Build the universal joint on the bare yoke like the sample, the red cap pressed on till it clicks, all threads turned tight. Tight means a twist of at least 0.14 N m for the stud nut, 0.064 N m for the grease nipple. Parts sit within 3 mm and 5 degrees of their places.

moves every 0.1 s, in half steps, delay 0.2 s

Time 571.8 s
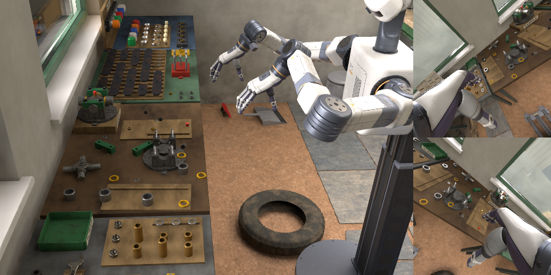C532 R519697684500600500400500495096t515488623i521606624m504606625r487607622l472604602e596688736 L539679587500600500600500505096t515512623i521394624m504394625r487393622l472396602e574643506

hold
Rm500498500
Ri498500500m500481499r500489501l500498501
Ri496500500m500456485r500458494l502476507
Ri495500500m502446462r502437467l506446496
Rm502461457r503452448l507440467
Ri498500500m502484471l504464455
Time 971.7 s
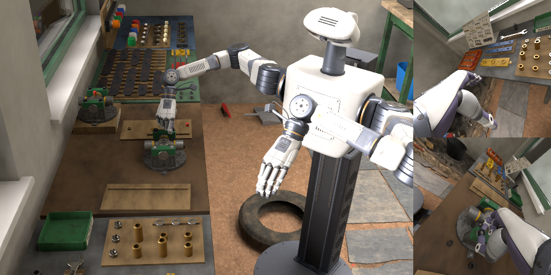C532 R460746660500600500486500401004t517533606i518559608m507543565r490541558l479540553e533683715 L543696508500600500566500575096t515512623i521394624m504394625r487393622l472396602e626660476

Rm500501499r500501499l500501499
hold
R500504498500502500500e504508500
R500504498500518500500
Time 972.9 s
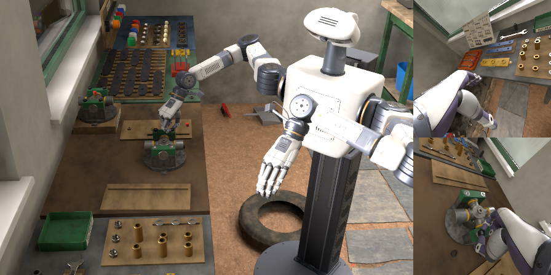C532 R461746660500600500431500428005t516533606i518560608m507545563r490542556l478542551e544676718 L544696508500600500566500575096t515512623i521394624m504394625r487393622l472396602e626660476

hold
R500504496500520498500
R500504496500540498500e500478500
R502504496500548498500
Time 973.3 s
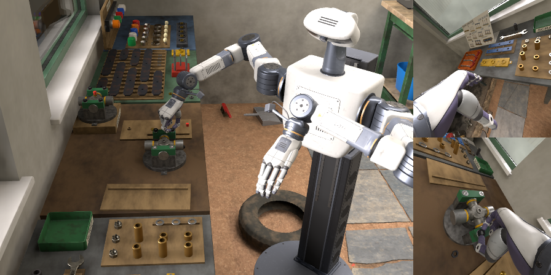C532 R461746660500600500428500431005t516533606i518560608m507545563r490542556l478542551e544675718 L544696508500600500566500575096t515512623i521394624m504394625r487393622l472396602e626660476

R500504496500548500500e508514503
R500504496500548500500
R500504496500548500500
R500504496500550498500e500546498
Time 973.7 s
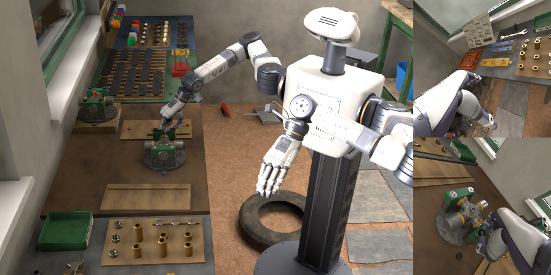C532 R461746660500600500409500458005t515533607i518560609m507545563r490542556l478542551e546673718 L544696508500600500566500575096t515512623i521394624m504394625r487393622l472396602e626660476

R500504498500548500500
R498504498502530500500t508524484i505477483r499501499
hold
hold
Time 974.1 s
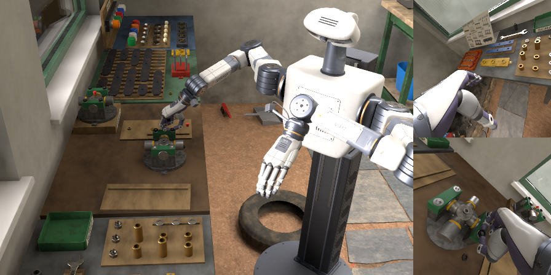C532 R461746660499600499401499490005t513533607i518560609m507545563r490542556l478542551e547682718 L544696508500600500566500575096t515512623i521394624m504394625r487393622l472396602e626660476

R498504498500502500500
hold
hold
R498506498500524498500
R500506498500546498500t510524484e477534492
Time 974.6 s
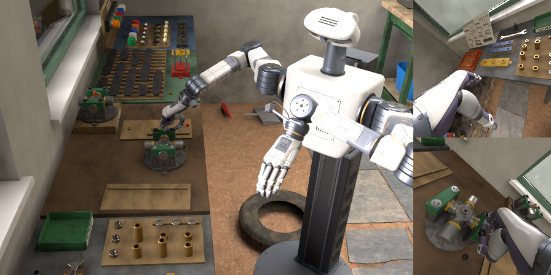C532 R461746660499600500400499491005t513533607i518560609m507545563r489543556l478542551e546682718 L544696508500600500566500575096t515512623i521394624m504394625r487393622l472396602e626660476

R500504498500556500500
R498504498500552500500
R498504496500534500500
hold
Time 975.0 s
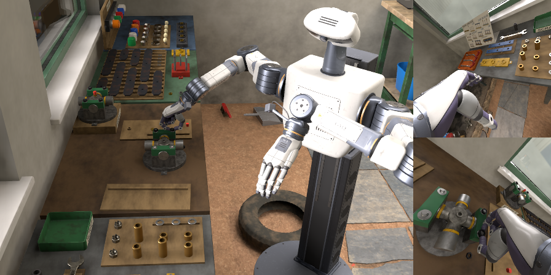C532 R462746661500600500402500522005t513533607i518560609m507545563r489543556l478542551e543687717 L544696508500600500566500575096t515512623i521394624m504394625r487393622l472396602e626660476

hold
hold
Rt506513493i503488493
Rt500499500i500499500
Rt499498500i499502500
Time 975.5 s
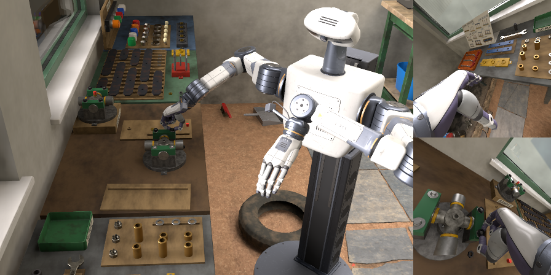C532 R462746661500600500405500531004t514533607i518560609m507545563r489543556l478542551e540689716 L544696508500600500566500575096t515512623i521394624m504394625r487393622l472396602e625660476

Rt500495500i499504499
Rt502493500i498507499m500499503r500499502l500499501
Rt505493501i499506499m500499507r501497503l501497503
Rt504497501i499503500m500498507r500498506l501498505
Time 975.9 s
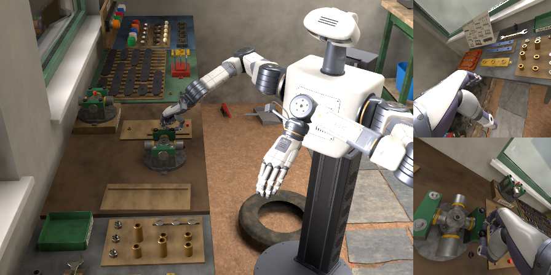C532 R461746660500600499405500531010t512530606i518563608m507545563r489543556l478542551e540689716 L543696508500600500566500575096t515512623i521394624m504394625r487393622l472396602e626660476

R500500502t503501500m500500506r500499504l501499503
Rm500500505l500500502
Rt501502499r500500502l500500502
hold
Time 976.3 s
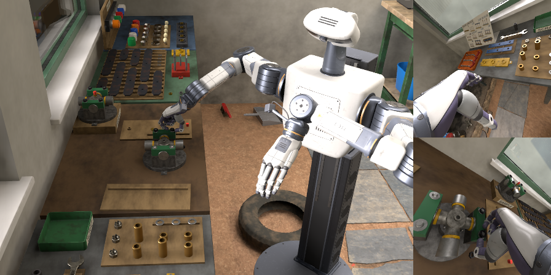C532 R461747660500600500405500531015t517526607i517567608m507543571r490540561l479539555e539689716 L543696508500600500566500575096t515512623i521394624m504394625r487393622l472396602e626660476

Ri500499500r500500502l501500502
Rr500500502l501500502
Rr500500502
Rr500500502l500500501
R502502500l500500501
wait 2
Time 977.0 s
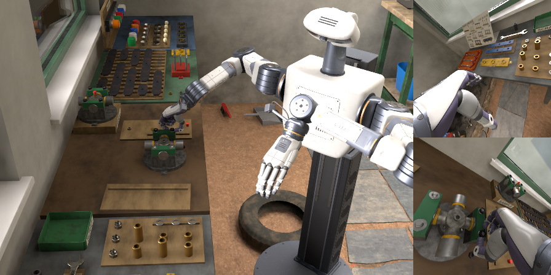C532 R461747660500600500405500531013t518527606i517566608m507543574r490540565l479539559e540689716 L543696508500600500566500575096t515512623i521394624m504394625r487393622l472396602e626660476

hold
R502502502500474498500
R502502504500446498500e543476511
R502502506500434500500
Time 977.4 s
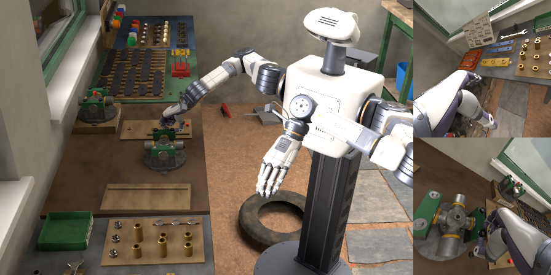C532 R461747660500600500404500529013t518527606i517566607m507543574r490540566l478539560e540689716 L543696508500600500566500575096t515512623i521394624m504394625r487393622l472396602e626660476

R502502502500438502500
R500502500500460500500
hold
Ri500501501
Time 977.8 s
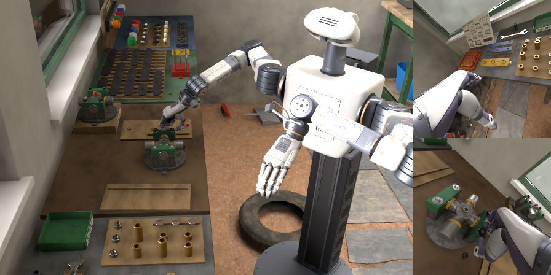C532 R462747661500600500401500486013t518527606i517566607m507543574r490540566l478539560e547681718 L544696508500600500566500575096t515512623i521394624m504394625r487393622l472396602e626660476

hold
Rt500505500i500496501
hold
R498502500500500500500i500500501
Rt500502500i500501499
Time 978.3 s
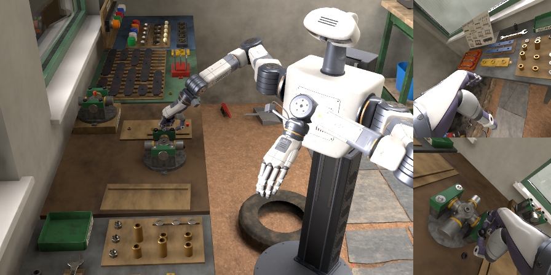C532 R462747661500600500401500483011t518528606i517565608m507543574r490540566l478539560e547679718 L544696508500600500566500575096t515512623i521394624m504394625r487393622l472396602e626660476

Rt500499500i500497499
Rt501506497i502490496m500500498r500500498l500500498
R500502500t502514493i504483491m500500497r500500497l501500497
Rt503520489i505479487m500500497r500500497
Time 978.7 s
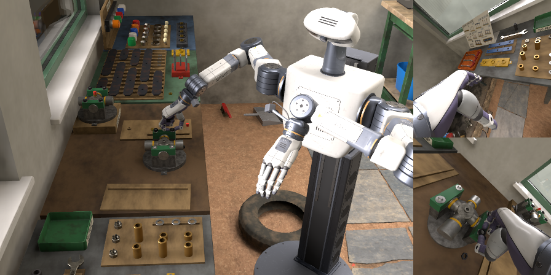C532 R462747661500600500401500483006t518533606i518564607m507543574r490540566l478539560e547679718 L544696508500600500566500575096t515512623i521394624m504394625r487393622l472396602e626660476

Ri500480487m500500497r500500497l501501497
Rt503521488i498479486m500500497r500500497
Rm500500497r500500497l501501498
Rt506521487m500500497r500500497l500500498
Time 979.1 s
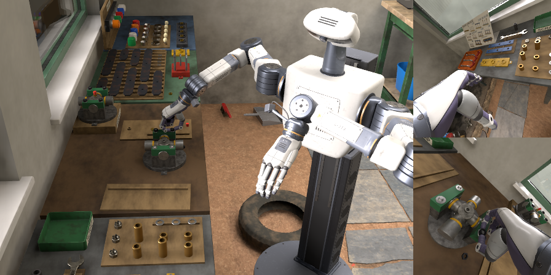C532 R462747660500600500401500483004t516534605i520562608m507543570r490540562l479539556e547679718 L543696508500600500566500575096t515512623i521394624m504394625r487393622l472396602e626660476

Ri504477485m500500497l500500498
R500502506500504500500m500500497r500501497l500500498
R500504506500516500500e502522498
R500504506500530500500m500501498l500501499
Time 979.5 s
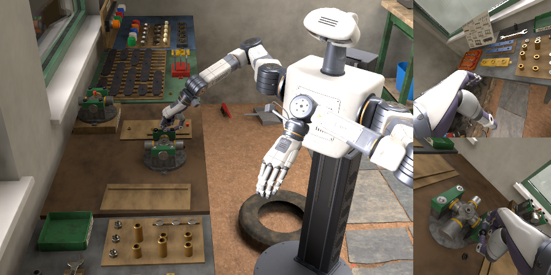C532 R462747660500600500402500483004t515534606i519562608m507544566r490540559l479540553e547679718 L543696508500600500566500575096t515512623i521394624m504394625r487393622l472396602e626660476

R501504508502536498500
R501504508502538498500t508522486m500501499r500501499l500501499
R501502510500540500500
R501502510500540500500e482522495
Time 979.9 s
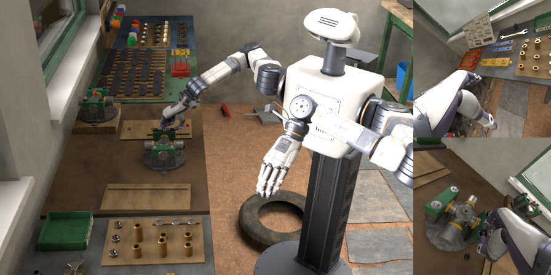C532 R462746660500600500400500498005t513534606i518562608m507544563r490541557l478541552e546684717 L544696508500600500566500575096t515512623i521394624m504394625r487393622l472396602e626660476

R501504508500540498500t509522486r499501499l500501500e475524492
R502504504500540500500
R502502502502538500500
R500502500500536500500
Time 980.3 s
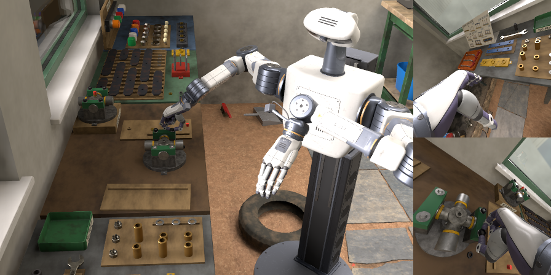C532 R462746661500600500403500525005t516533606i518561608m507545563r490542556l478542551e542688716 L543696508500600500566500575096t515512623i521394624m504394625r487393622l472396602e625660476

R498502498500524500500
hold
hold
Rt505518491i503483490
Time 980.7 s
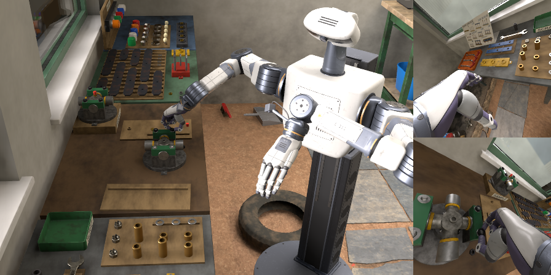C532 R462746661500600500411500546005t516533606i518561608m507545563r490543556l478542551e536690715 L544696508500600500566500575096t515512623i521394624m504394625r487393622l472396602e625660476

Rt502506497i501494497
Rt499499500i499501500
Rt499496501i499503500
Rt500496500i499504500
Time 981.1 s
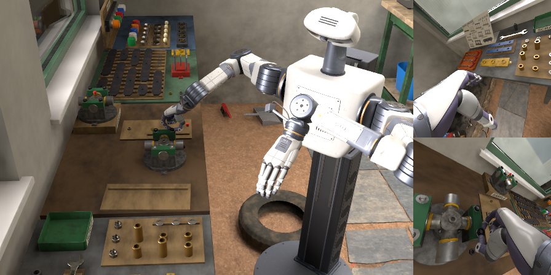C532 R463746661500600500412500547005t517533606i520561608m507545563r490543556l478542551e536690715 L544696508500600500566500575096t515512623i521394624m504394625r487393622l472396602e626660476

hold
Rt500498500i499502500
hold
Ri499502501
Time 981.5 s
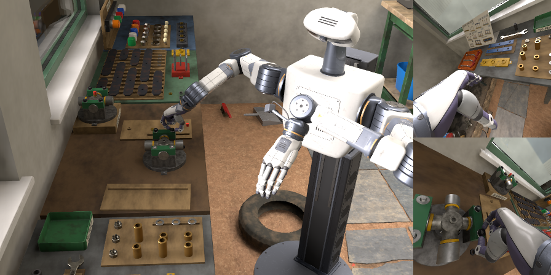C532 R462747661500600500412500547010t516529606i518564608m507545563r490543556l478542551e536690715 L543696508500600500566500575096t515512623i521394624m504394625r487393622l472396602e626660476

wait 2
R500492500
R500478500
R500460500t501500501m500499503r500499502l500499502e504504500
R500446500i500500499m500499507r500499503l500499503
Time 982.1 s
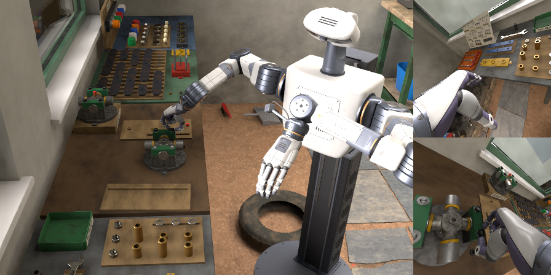C532 R462745661500600500412500547012t515529606i517566609m507545563r490543556l478542551e536690715 L543696508500600500566500575096t515512623i521394624m504394625r487393622l472396602e626660476

R500446500t501500500i500499499m500498507r500498507l501498505
R500458500t501500500m500500506l501499503
R500476500m500500504r500500503
Rm500501503r500500502l500500502
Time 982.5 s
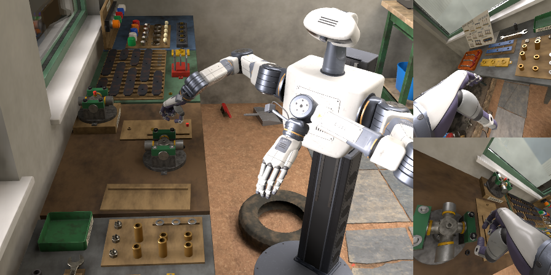C532 R462735661500600500412500547011t516529606i517565608m507543570r490540561l478540555e536690715 L543696508500600500566500575096t515512623i521394624m504394625r487393622l472396602e626660476

Rr500500502
Rr500500502
R500500500r500500502l501500501 B501500500
B507493500
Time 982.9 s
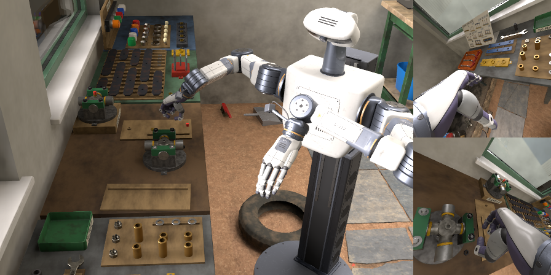C532 R462733661500600500412500547011t517529607i517565608m507544574r490540564l478540558e536689715 L543696508500600500566500575096t515512623i521394624m504394625r487393622l472396602e626660476

B517482502
Rl500499501 B526474503
B527473503
B521479502
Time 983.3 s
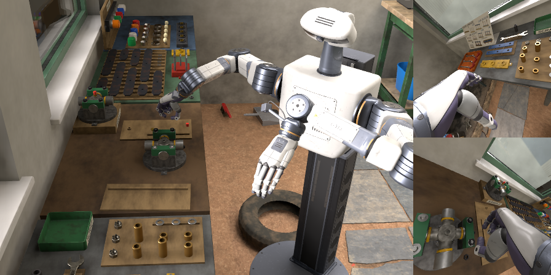C532 R456732660499600500412499547011t517529607i517565608m507544574r490540566l479540558e531689714 L538695507499600500566500575096t515512623i521394624m504394625r487393622l472396602e621660475

B510489501
hold
hold
hold
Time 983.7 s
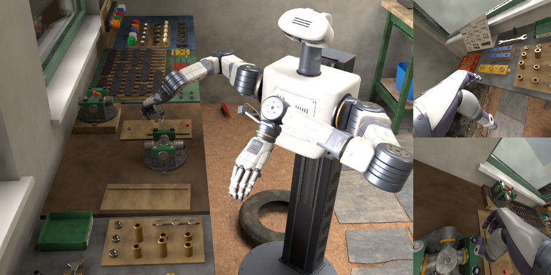C532 R443734659500600501412500547011t517529607i517565608m507544574r490540566l478539559e517689713 L525696506501600500566499575096t515512623i521394624m504394625r487393622l472396602e609660475

hold
hold
hold
hold
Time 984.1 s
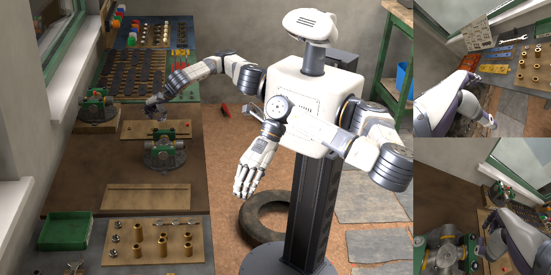C532 R444733659500600500412500547011t517529607i517565608m507544574r490540566l478539559e518689713 L527696506500600500566500575096t515512623i521394624m504394625r487393622l472396602e610660475

hold
hold
hold
R501500510500494500500t500498500i500502500
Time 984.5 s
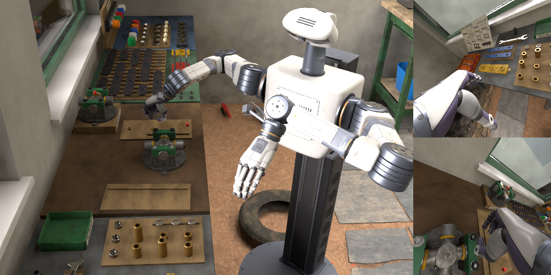C532 R445733659500600500412500547011t517529607i517565608m507544574r490540566l478539559e518689713 L527696506500600500566500575096t515512623i521394624m504394625r487393622l472396602e610660475

R506500521500486500500
R509500537500474500500
R510502547500464500500
R512512549500458500500e590498507
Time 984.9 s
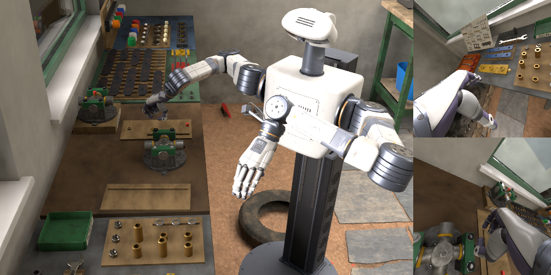C532 R445733661500600500408500540013t517527607i517567608m507544574r490540566l478539559e522689714 L527696506500600500566500575096t515512623i521394624m504394625r487393622l472396602e610660475

R509524541500456500500e576494504
R506542529500454500500e556468506
R503556518498454500500e527436508
R503564512498452500500e500420506
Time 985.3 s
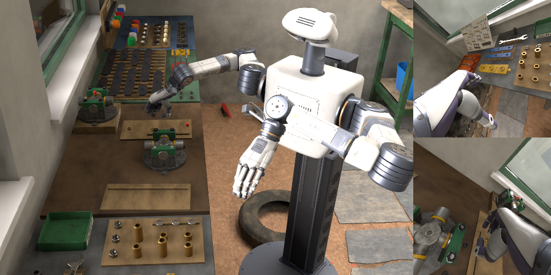C532 R447737671500600500401500510014t517527607i517567608m507544574r490540566l478539559e539688716 L527696506500600500566500575096t515512623i521394624m504394625r487393622l472396602e610660475

R503566510500452500500e472414502
R503566510500452500500e442402496
R503566508498454500500e421408488
R501562508498460502500e425444486
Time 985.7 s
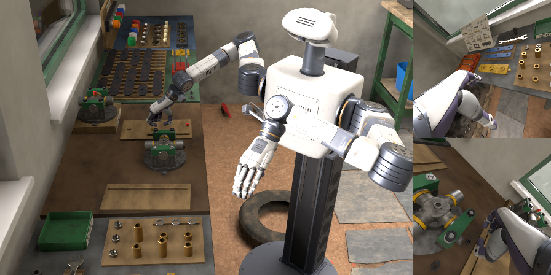C532 R448750674501600500403501475014t517527607i517567608m507544574r490540566l478539559e539673717 L527696506500600500566500575096t515512623i521394624m504394625r487393622l472396602e610660475

R499556508500468502500e446484492
R500540506500482502500e466504495
R500524502500492502500e478506496
R500512498
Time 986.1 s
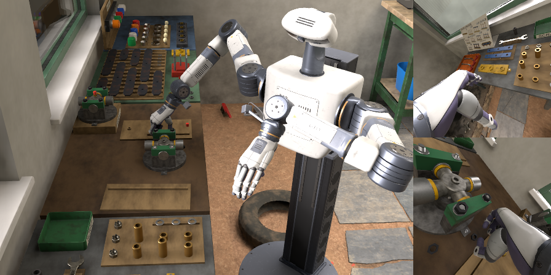C532 R448763676501600500413501450014t517527607i517567608m507544574r490540566l478539559e525660715 L527696506500600500566500575096t515512623i521394624m504394625r487393622l472396602e610660475

hold
hold
hold
hold
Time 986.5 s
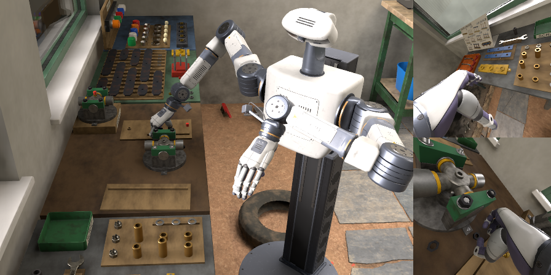C532 R448765675500600500414500449014t517527607i517567608m507544574r490540566l478539559e522661714 L527696506500600500566500575096t515512623i521394624m504394625r487393622l472396602e610660475

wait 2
R502510502
R502522502
R500528502
R500528502500498500500
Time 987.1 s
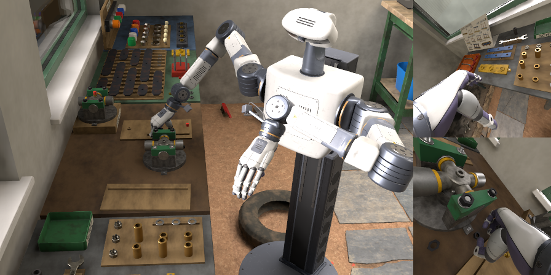C532 R449766676500600500414500449014t517527607i517567608m507544574r490540566l478539559e522661714 L527696506500600500566500575096t515512623i521394624m504394625r487393622l472396602e610660475

R500522502
R500514500
hold
R502506502
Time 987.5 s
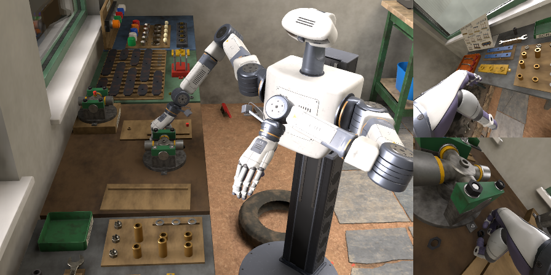C532 R449771676500600500415500448014t517527607i517567608m507544574r490540566l478539559e520665715 L527696506500600500566500575096t515512623i521394624m504394625r487393622l472396602e610660475

hold
hold
Rt499505500i500495500
hold
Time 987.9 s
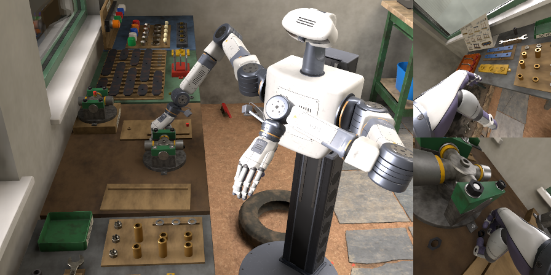C532 R449772676500600500415500448013t518527606i517567608m507544574r490540566l478539559e519664714 L527696506500600500566500575096t515512623i521394624m504394625r487393622l472396602e610660475

Rt499504500i500495500
Ri500495500
Rt500501500i501495500
Rt500499499i500499499
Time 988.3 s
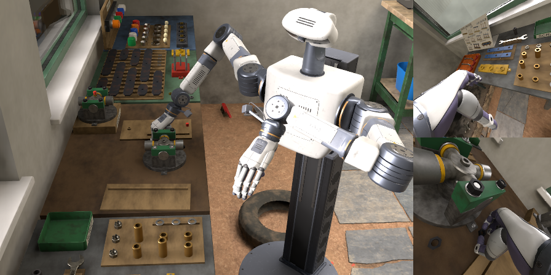C532 R449772676500600500415500448006t518532606i518562608m507544574r490540566l478539559e519665714 L527696506500600500566500575096t515512623i521394624m504394625r487393622l472396602e610660475

R502504500500500498500t501502498i501497498m500500498r500500498l501500498
Rt501506497i501495497m500500497r500500497
Rm500500497r500500497l501501497
Rt500507498i501493498m500500497r500500497
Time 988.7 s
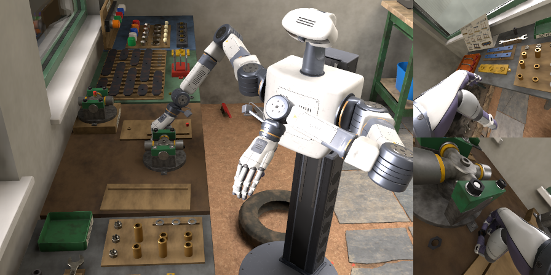C532 R449772676500600500414500448006t518532606i518560607m507544573r490540565l479539558e519665714 L527696506500600500566500575096t515512623i521394624m504394625r487393622l472396602e610660475

Rm500500497r500500497l501501498
Rt500507497m500500497r500500497l500500498
R500502502m500500497r500500497l500500498
hold
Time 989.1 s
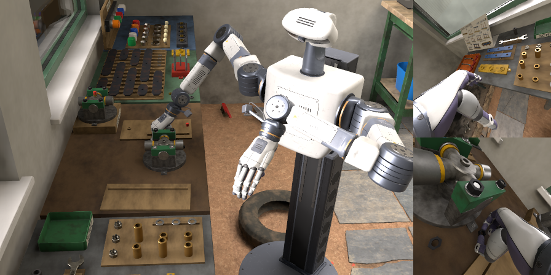C532 R449772676500600500414500448005t518532606i518560607m507544569r490540561l479540555e519665714 L527696506500600500566500575096t515512623i521394624m504394625r487393622l472396602e610660475

Ri501492497m500500497r500501497l500501498
hold
R500498500
R500490500m500501498r500501499l500501499
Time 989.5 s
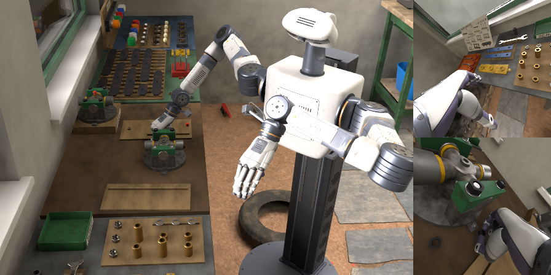C532 R449772676500600500415500448005t518532606i518560608m507544565r490541558l478541552e520665715 L527696506500600500566500575096t515512623i521394624m504394625r487393622l472396602e610660475

R500474500500498500500
R500456500500494500500
R500430498500484500500r500501499
R500408496500474500500
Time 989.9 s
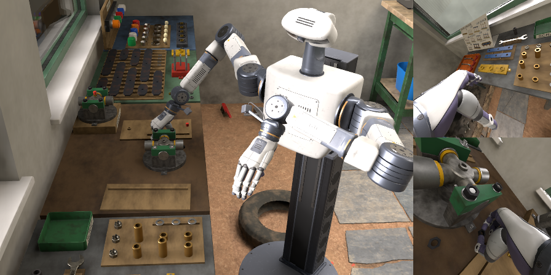C532 R449768676501600500415500447005t518532606i518560608m507545563r490542557l478542551e521664715 L527696506500600500566500575096t515512623i521394624m504394625r487393622l472396602e610660475

R500392494498464500500
R499382490498456500500
R499380492500454500500
R499380492500454500500
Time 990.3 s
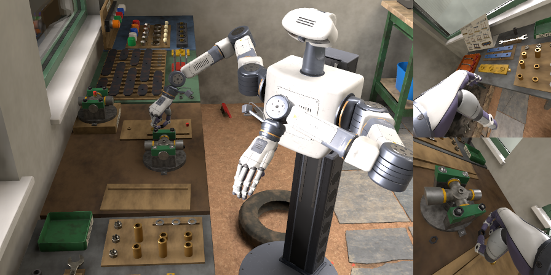C532 R449748675500600500428500430006t518532606i518560608m507545563r490542556l478542551e534667717 L527696506500600500566500575096t515512623i521394624m504394625r487393622l472396602e610660475

R499380492500452498500
R499380492500452498500
R497380492498454498500
R497382488498454498500
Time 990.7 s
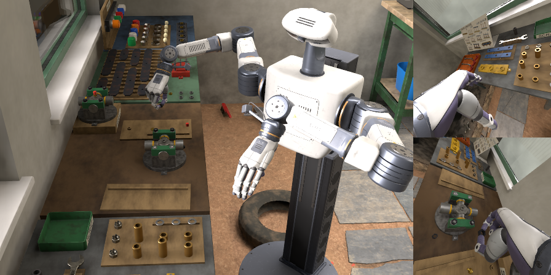C532 R449722673500600500456500410006t518532606i518560608m507545563r490542556l478542551e535667717 L527696506500600500566500575096t515512623i521394624m504394625r487393622l472396602e610660475

R496396476500454498500
R495414460500452498500
R493446429500452498500
R492476401500454500500
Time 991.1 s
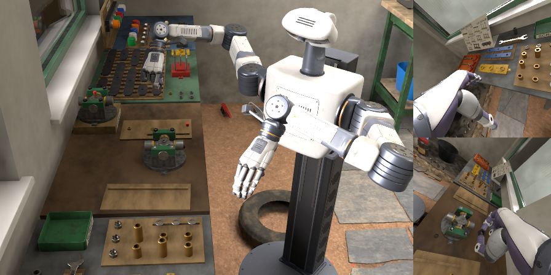C532 R449698669500600500489500401006t518532606i518560608m507545563r490542556l478542551e526664716 L527696506500600500566500575096t515512623i521394624m504394625r487393622l472396602e610660475

R491494385500454500500
R491502381500454498500
R494514391500454498500
R495532407500454500500
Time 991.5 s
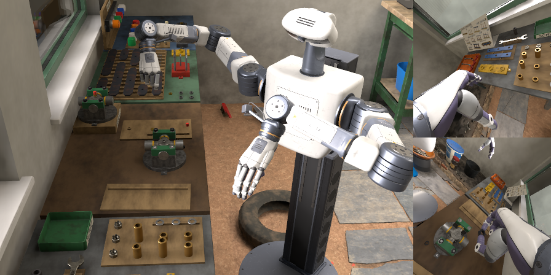C532 R447693649500600500524500403006t518532606i518560608m507545563r490542556l478542551e508664711 L527696506500600500566500575096t515512623i521394624m504394625r487393622l472396602e610660475

R497564436500454500500
R497592462498454500500
R498610480498454500500
R499616488500456500500
